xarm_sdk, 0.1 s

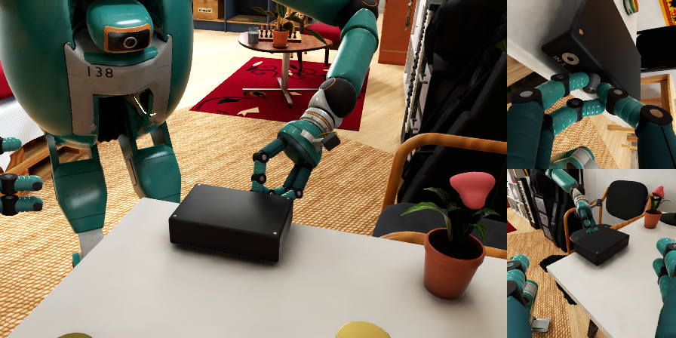R 469 -212 166, -4 99 -16, 100 5 2, 126, tips 0 -75 146, 12 74 147, -12 74 147. L 455 124 35, 31 -83 -47, -31 -56 77, 0, tips 0 13 146, 12 -11 146, -12 6 134. Camera 988 -209 400, -77 45 -46, 49 87 2
right.set_servo_cartesian([469.3, -212.3, 166.3, 173.3, -80.5, 99.2])
right.set_gripper_position(850)
right.move_thumb(0.0, -74.9, 145.6)
right.move_index(11.5, 73.6, 146.7)
right.move_middle(-11.5, 73.6, 146.7)
left.set_servo_cartesian([455.3, 123.5, 34.8, 121.6, -25.4, 5.6])
left.set_gripper_position(0)
left.move_thumb(0.0, 12.9, 146.1)
left.move_index(11.5, -10.9, 145.9)
left.move_middle(-11.5, 6.4, 133.9)

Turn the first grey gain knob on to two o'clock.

right.set_servo_cartesian([469.5, -212.4, 166.2, 173.3, -80.5, 99.2])
left.set_servo_cartesian([454.9, 124.0, 33.5, 125.9, -29.9, 3.6])
left.set_gripper_position(1)
left.move_thumb(0.0, 5.8, 142.7)
left.move_index(11.5, -1.8, 142.2)
left.move_middle(-11.5, 8.0, 133.0)
